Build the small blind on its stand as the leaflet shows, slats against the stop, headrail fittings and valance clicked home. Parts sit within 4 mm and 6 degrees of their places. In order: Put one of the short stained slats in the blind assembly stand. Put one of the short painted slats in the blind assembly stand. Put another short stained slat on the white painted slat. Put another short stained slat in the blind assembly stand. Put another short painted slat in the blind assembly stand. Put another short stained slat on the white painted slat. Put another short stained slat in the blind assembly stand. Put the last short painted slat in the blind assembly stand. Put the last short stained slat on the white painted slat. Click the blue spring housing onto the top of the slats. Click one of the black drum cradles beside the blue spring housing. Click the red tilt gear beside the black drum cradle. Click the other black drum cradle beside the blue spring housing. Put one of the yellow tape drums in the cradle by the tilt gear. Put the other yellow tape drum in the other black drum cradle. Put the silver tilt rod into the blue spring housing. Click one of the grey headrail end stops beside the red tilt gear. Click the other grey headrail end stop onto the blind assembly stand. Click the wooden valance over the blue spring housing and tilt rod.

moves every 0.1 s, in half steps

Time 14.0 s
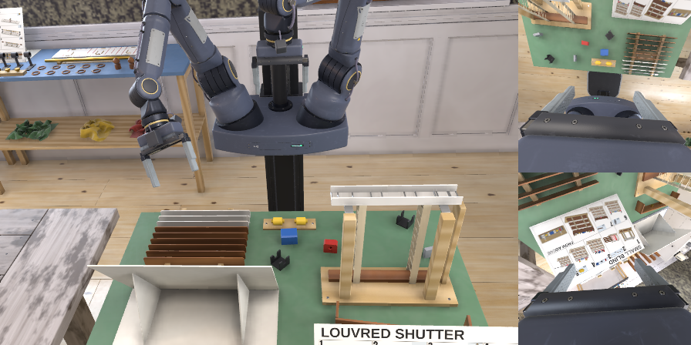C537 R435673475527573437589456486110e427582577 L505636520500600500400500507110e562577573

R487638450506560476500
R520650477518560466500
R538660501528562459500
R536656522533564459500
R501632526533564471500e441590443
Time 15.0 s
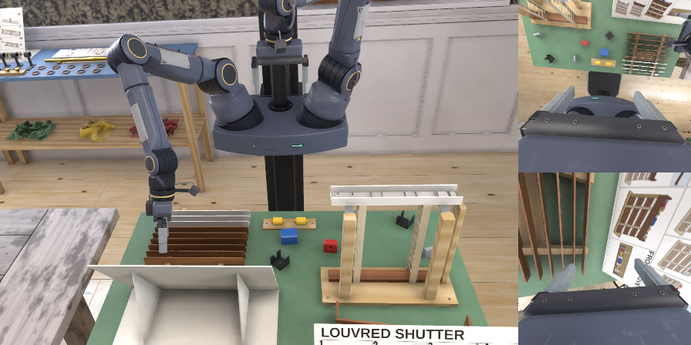C537 R416727479491593464516465408110e402616551 L505636520500600500400500507110e562577573

R440526556536530498500e460536515
R457520560534524493500e464534516
R471514555530518489500e469528517
R483510550526514487500e474526516
R492504542522510488500e478522512
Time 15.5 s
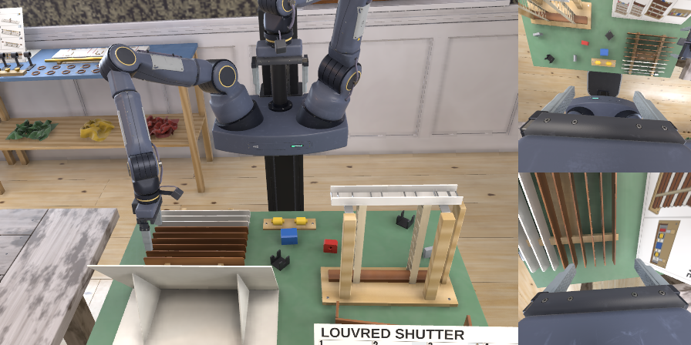C537 R407732492495600492497492400110e393624556 L505636520500600500400500507110e562577573

R495502534518508490500
R500500524512506492500
R502498514506504495500
R501498507503500497500
hold
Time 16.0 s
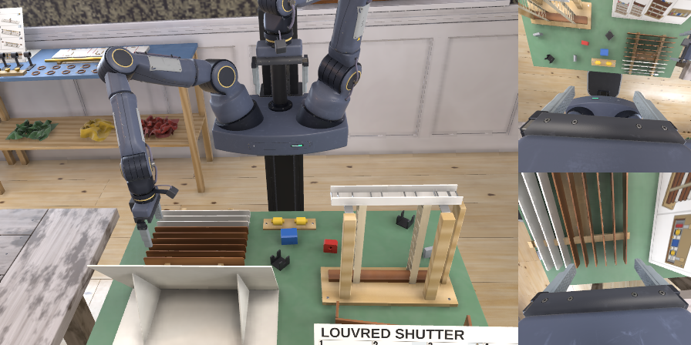C537 R406732497500600500493500400110e390626558 L505636520500600500400500507110e562577573

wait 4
R503496503
R504496504
hold
hold
hold
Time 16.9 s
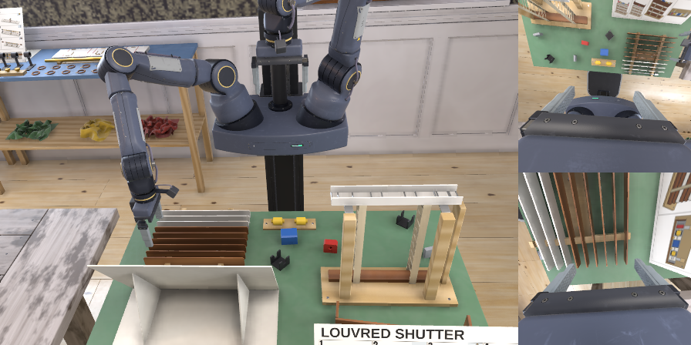C537 R406732497500600500493500400110e390626558 L505636520500600500400500507110e562577573

R503506500500500500460 L501510480
R503516500500502500460 L503522455
R501526499500502500460 L503536428
R500526500 L504544411
R501522501500500500460 L504550402
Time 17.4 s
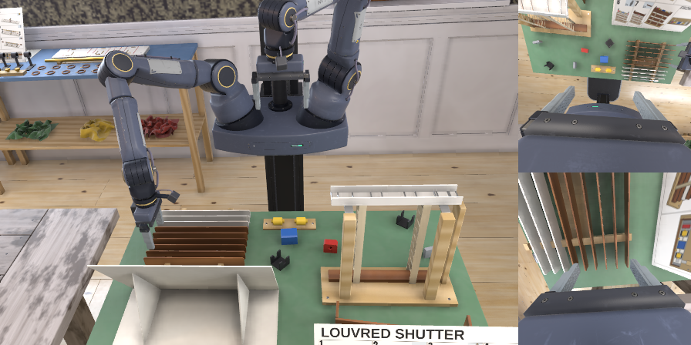C537 R406737497500600500492500400087e390629556 L505642506500600501400500507110e557579565

R501516501500500500460 L504550400
R501508501499500501460 L504548402
R501504501499500501460 L503550401
R503500503500500500460 L501548402
R501500501500500500460 L501550400
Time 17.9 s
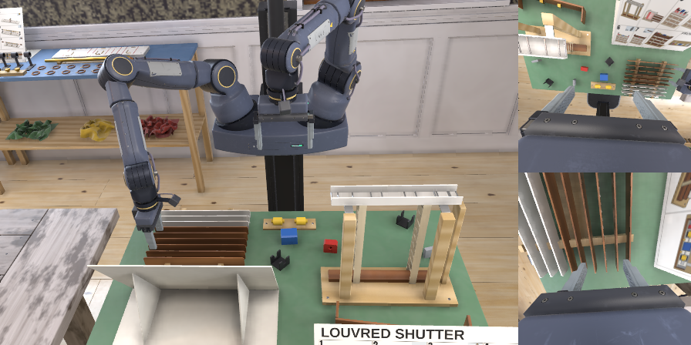C537 R406739497500600500492500400060e389631555 L505656480500600501400500507110e547590545

R501498501500500500460 L504548402
R501498501500500500468 L504548405
L503542417
L502532436
L502526463
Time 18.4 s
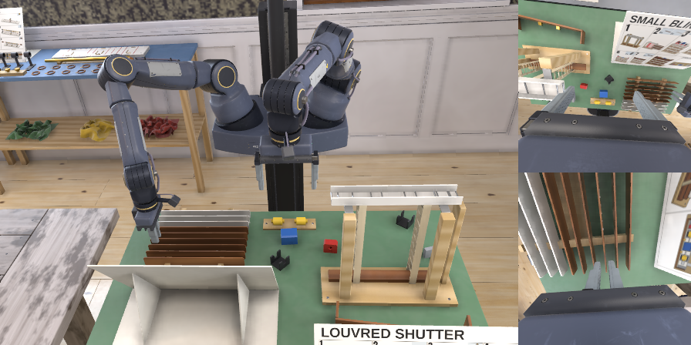C537 R406740497500600500492500400014e389631555 L505667457500600501400500507110e538610528

L502520487
L501512499
hold
L503502503
L503500503
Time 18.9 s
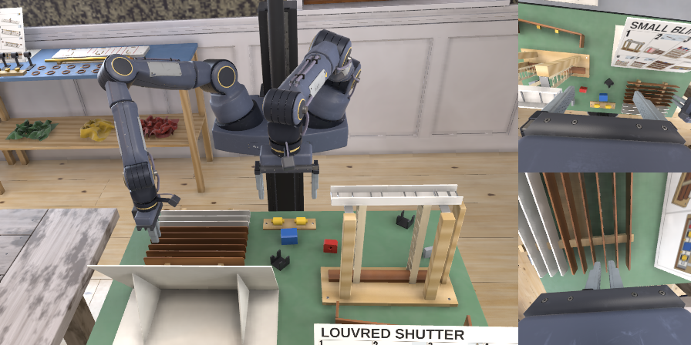C537 R406740497500600500492500400014e389631555 L505671455500600500400500507110e537613526

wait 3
L503498503
L504496504
hold
L504498504
hold
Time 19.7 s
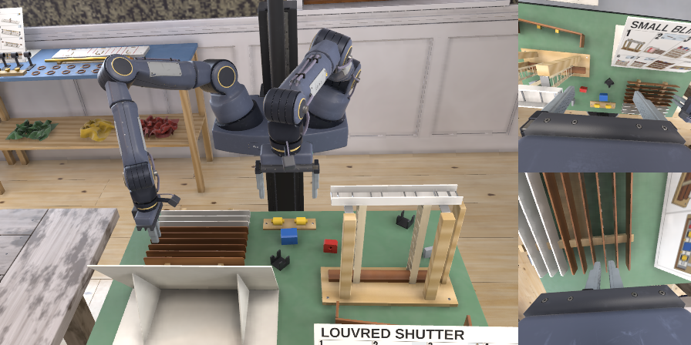C537 R406740497500600500492500400014e389631555 L505670455500600500400500507110e537612527

hold
R506510500
R507524499500498500500
R506536497
R503538500
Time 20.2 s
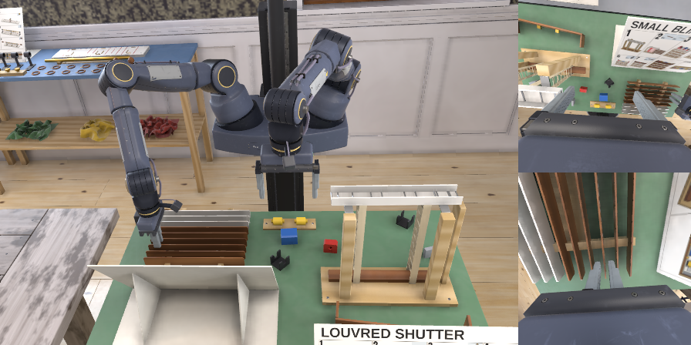C537 R407745496500600500493500400014e389634553 L505670455500600500400500507110e537612527

R503534503
R501526501499500501500
R501514501
hold
hold
R501498501500500500486
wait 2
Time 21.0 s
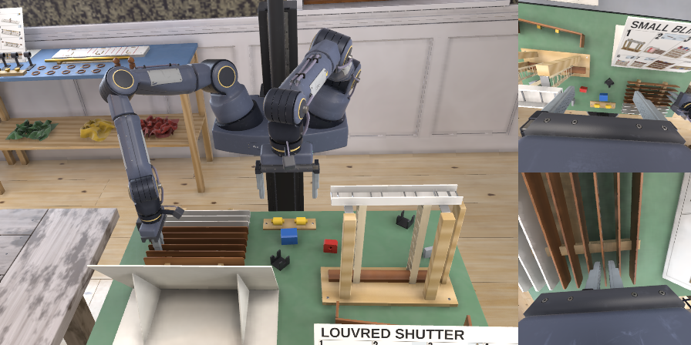C537 R407750496500600500493500400014e390638551 L505670455500600500400500507110e537612527

hold
hold
hold
hold
hold
R507474502
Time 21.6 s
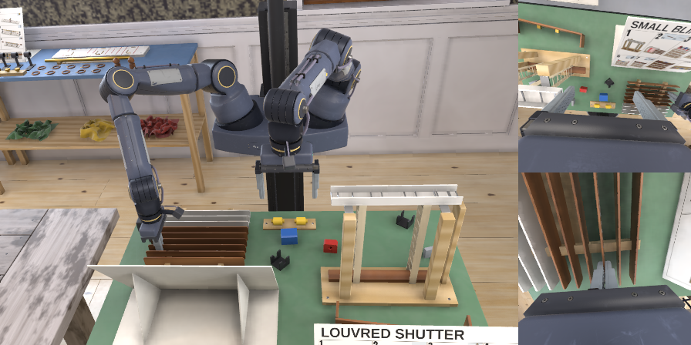C537 R407750496500600500493500400002e390638551 L505670455500600500400500507110e537612527

R514448501
R529432493490500501500
R541434482482500500500
R551452473473500503500
R556472466466500504500
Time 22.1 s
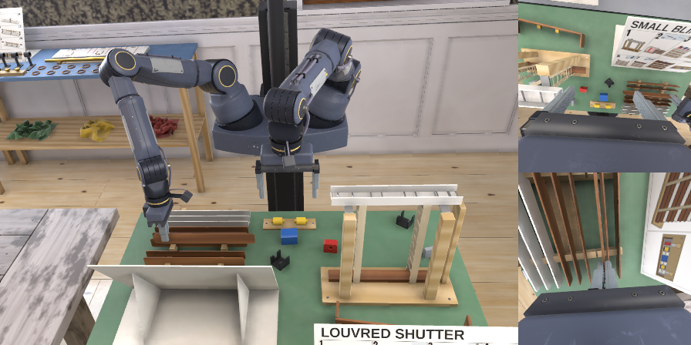C537 R416736492498599485493485401002e392627554 L505670455500600500400500507110e537612527

R559482464460500503500
R559482464459500502500
R561482467462500502500e531484478
R561488469463500501500e508512482
R564492467462500502500e490544482
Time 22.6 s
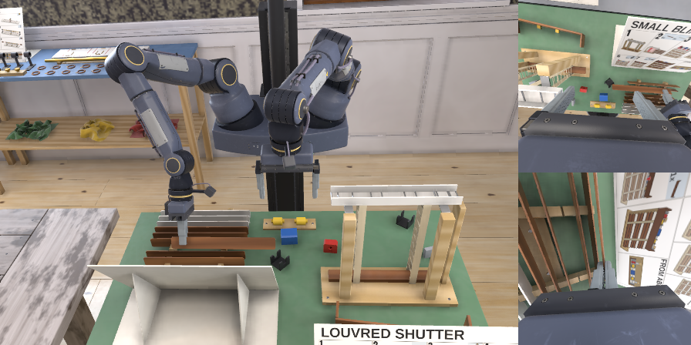C537 R431733482496588453494453412002e399621549 L505670455500600500400500507110e537612527

R567496464460500501500e476574482
R571500463459500502500e477596475
R574506463459500502500e489606467
R584512462457500503500e507618456
R586518464459500502500
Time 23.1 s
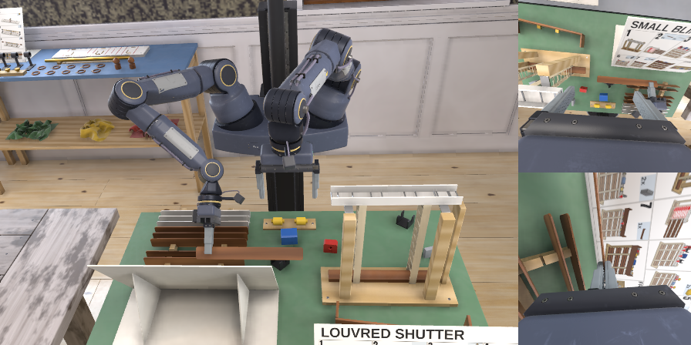C537 R450735472494566425496425434002e397644542 L505670455500600500400500507110e537612527

R587520471463500501500
R586520477470500503500
R583518485479500503500
R578516492487500501500
R568512495493500501500
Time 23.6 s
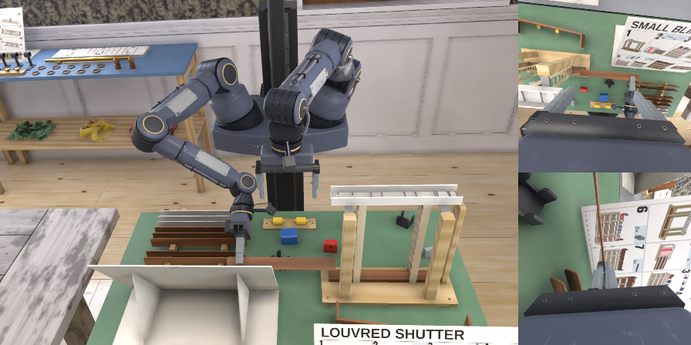C537 R472740467494550413496413450002e410666531 L505670455500600500400500507110e537612527

R551508497
R530506500499498501500
R514502501
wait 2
R501498501
hold
R503498503
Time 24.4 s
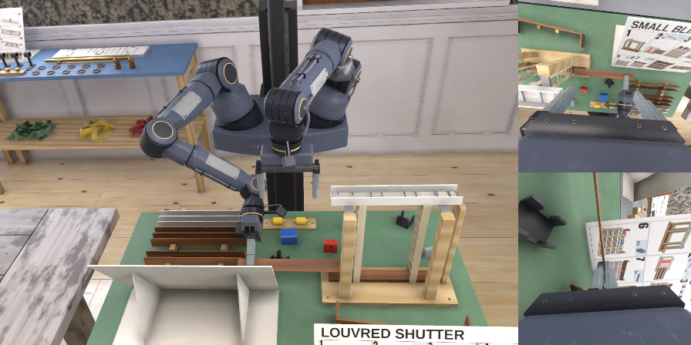C537 R477741467494549413497413451002e416669528 L505670455500600500400500507110e537612527

R513498502499502499500
R525496501
R537496499
R548498500e536514486
R565498498e550524484
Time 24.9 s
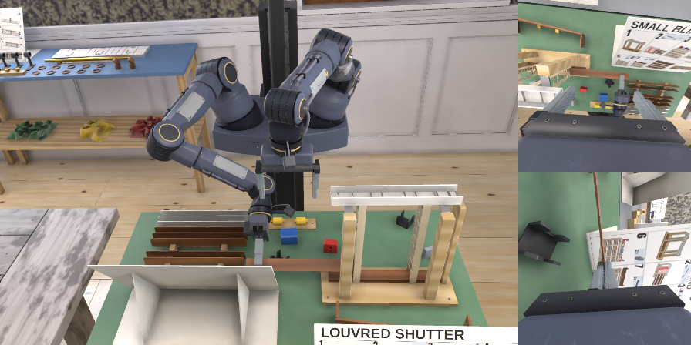C537 R484741466493548413496412452002e422671525 L505670455500600500400500507110e537612527

R580498496
R590498495
R589498498
R591498497
R591498497
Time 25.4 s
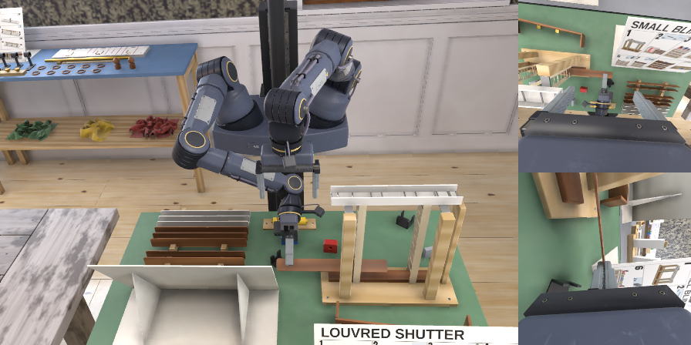C537 R507741465493548413496412452002e442676521 L505670455500600500400500507110e537612527

R588498496
R591498497
R591498497
R589498498
R572498500e572492508
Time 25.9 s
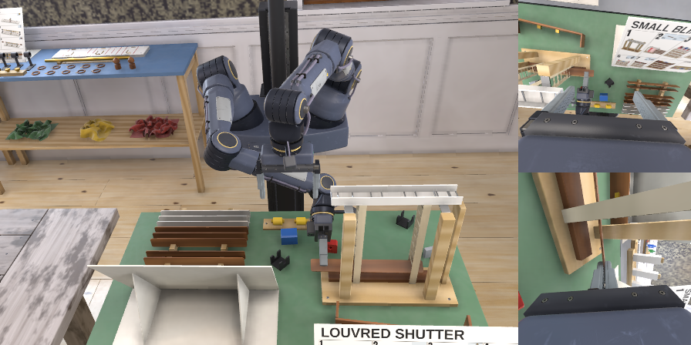C537 R530741463493548413496412452002e464679521 L506670455500600500400500507110e537612527

R552498499e558490507
R538498498e542498508
R530500500e531502507
R520498501e522496504
R510498502e517490501
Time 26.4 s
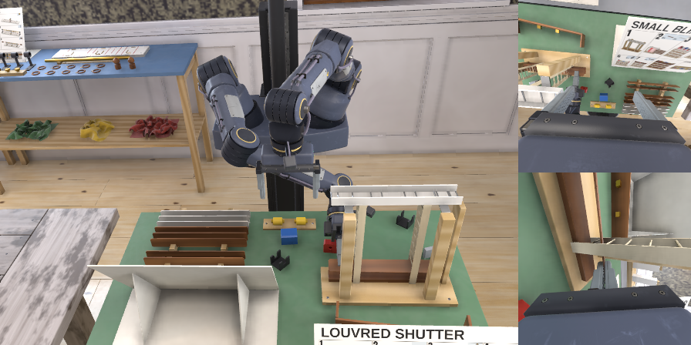C537 R540741463493548413496413452002e475677523 L506670455500600500400500507110e537612527

hold
hold
hold
R501498501500500500512
hold
hold
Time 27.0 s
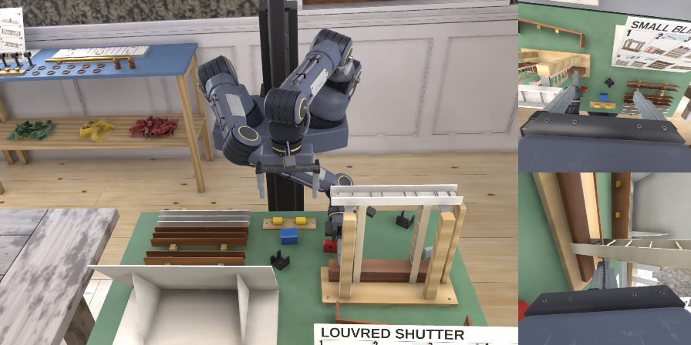C537 R540741462493549413496413452009e476676523 L506670455500600500400500507110e537612527

hold
hold
hold
R499492511
R501482531
R493472552501500499500
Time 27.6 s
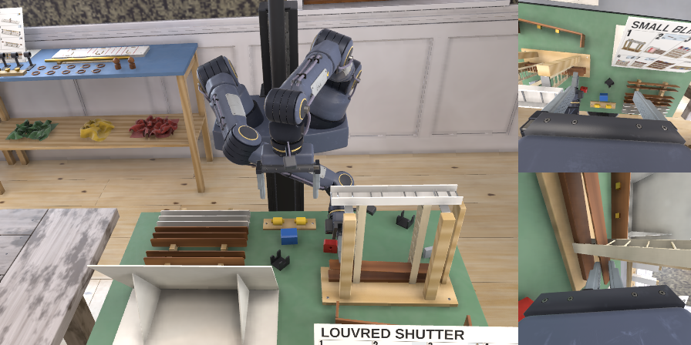C537 R541740465493549413496413452014e476675522 L506670455500600500400500507110e537612527

R472466568507500499500
R445468571513500499500
R420476563518500500500
R403484554523500498500e395478487
R395488551526500499500e384480493
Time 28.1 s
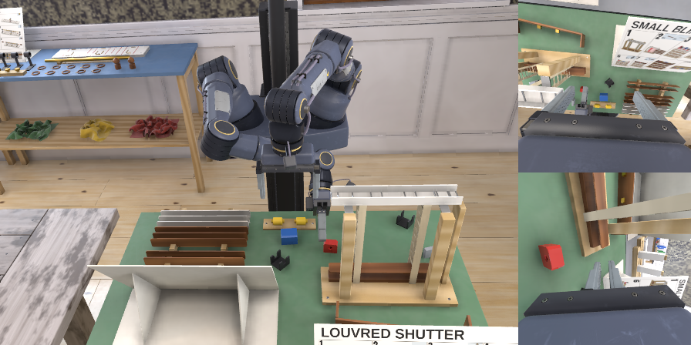C537 R526733481495559420496419441014e458668518 L506670455500600500400500507110e537612527

R395492548524500500500e387480502
R393496545524502500500
R390498542526502499500
R391500541527500500500
R390502539528500499500e379470538
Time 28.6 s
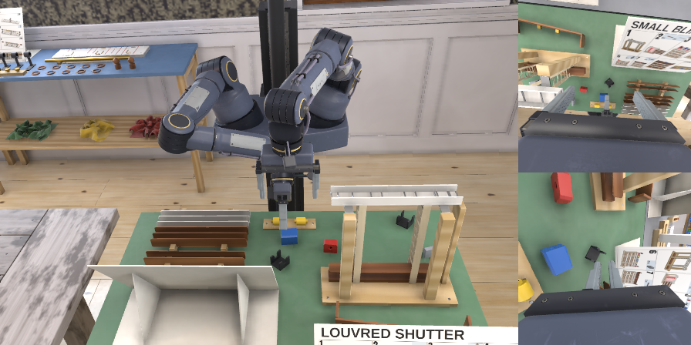C537 R499732493496575434495434425014e429661522 L505670455500600500400500507110e537612527

R387504536528500499500e380474548
R389506535527502497500e385472560
R392504535526502499500e397462565
R390504536527500500500e402460574
R390504536527500500500
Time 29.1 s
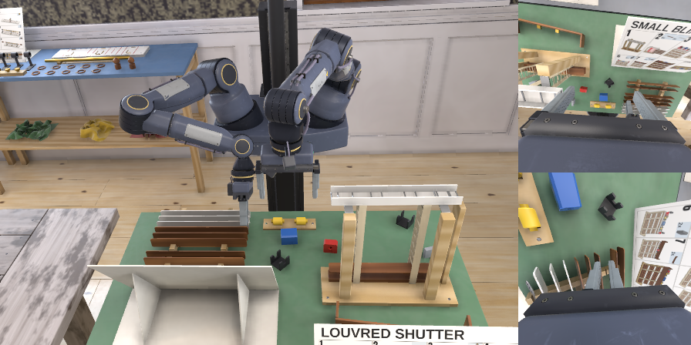C537 R470733502497589454494454411014e400652538 L505670455500600500400500507110e537612527

R392504535526500499500
R392504535526500499500e436452584
R392504535527500497500e443456586
R393502534527500497500e456458580
R392502535526500499500e465462574
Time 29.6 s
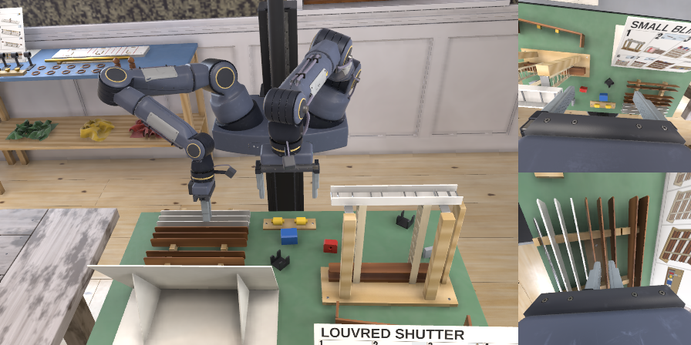C537 R441734511499597477493477403014e383640560 L505670455500600500400500507110e537612527

R395506535524500500500e471472569
R394510538524500500500e477484561
R399516537521500500500e479496554
R410518535518500500500e482502543
R432516526513500499500e487506530
